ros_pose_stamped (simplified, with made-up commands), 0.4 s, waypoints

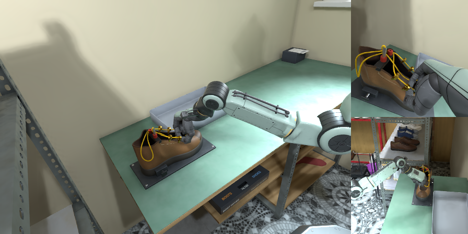R 712 101 96, 13 22 -97, 85 -53 0, 0, tips 23 45 129, 26 63 131, 8 52 89, -13 48 79. Base. Camera 352 628 622, 48 -68 -55, -85 -50 -13
pose: {position: {x: 0.7121, y: 0.1012, z: 0.0957}, orientation: {x: -0.867, y: -0.482, z: -0.111, w: 0.064}}
gripper: {position: 0.0000}
thumb: {thumb_x: 0.0226, thumb_y: 0.0449, thumb_z: 0.1293}
index: {index_x: 0.0256, index_y: 0.0632, index_z: 0.1313}
middle: {middle_x: 0.0080, middle_y: 0.0524, middle_z: 0.0892}
ring: {ring_x: -0.0134, ring_y: 0.0482, ring_z: 0.0794}
base: {forward: 0.0000, left: 0.0000, turn_left: 0.000}

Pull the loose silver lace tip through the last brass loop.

pose: {position: {x: 0.7110, y: 0.0969, z: 0.0945}, orientation: {x: -0.867, y: -0.482, z: -0.111, w: 0.064}}
thumb: {thumb_x: 0.0227, thumb_y: 0.0514, thumb_z: 0.1263}
index: {index_x: 0.0257, index_y: 0.0573, index_z: 0.1283}
middle: {middle_x: 0.0080, middle_y: 0.0525, middle_z: 0.0852}
ring: {ring_x: -0.0134, ring_y: 0.0482, ring_z: 0.0764}
